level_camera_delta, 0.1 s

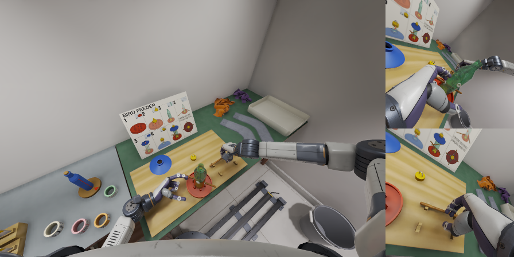R 187 647 373, 2 100 -9, -36 9 93, 20, tips 15 30 124, 24 65 126, 6 64 126, -10 41 65, -22 39 59. L -39 620 206, 99 10 -7, -7 -1 -100, 78, tips 16 0 125, 24 -93 125, 7 -93 125, -10 -40 66, -22 -39 59. Base. Head -1 47. Camera 733, 0 73 68, 100 0 0

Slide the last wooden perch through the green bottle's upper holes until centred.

R509506537508480502501t500500500i500500500m500500500r500499501l500500500 L500500500500500500501t500500500i500501500m500501500r500500500l501500499 B500500500 E501500
